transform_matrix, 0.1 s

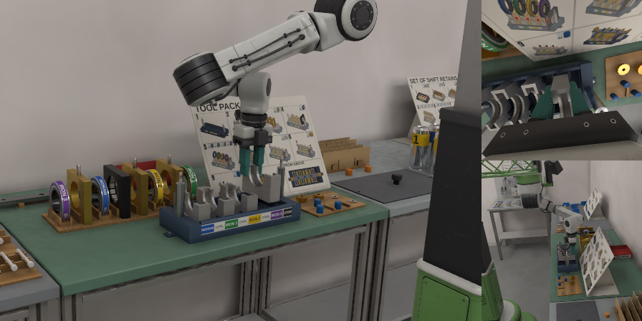R 568 63 118, 1 0 -100, 0 -100 0, 32. Base. Camera -753 1068 584, 78 -57 -26, -58 -81 5
matrix: 1.000 -0.001 0.010 0.568 -0.001 -1.000 -0.002 0.063 0.010 0.002 -1.000 0.118; gripper: 0.032
base: 0.000 0.000 0.000

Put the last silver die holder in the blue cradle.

matrix: 1.000 0.000 0.005 0.569 0.000 -1.000 -0.002 0.063 0.005 0.002 -1.000 0.114; gripper: 0.000
